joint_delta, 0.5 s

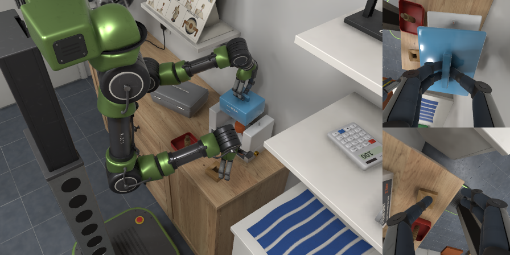R joints 16 -14 117 29 -80 128, 406 -267 141, -6 -4 -100, -80 -60 7, 54, tips 0 -36 145, 12 36 146, -12 35 146. L joints -33 34 78 -23 -84 -142, 618 -77 277, -7 0 -100, 98 16 -7, 7, tips 0 12 144, 12 -12 147, -12 -12 147. Torso joints 761. Base. Camera -162 -921 1232, 38 60 -71, 84 -55 -2

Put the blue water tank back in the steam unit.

R500500500500500500499t500500499i500500500m500501500 L501500484499521508493t500470482i500527485m500526485 B500500500
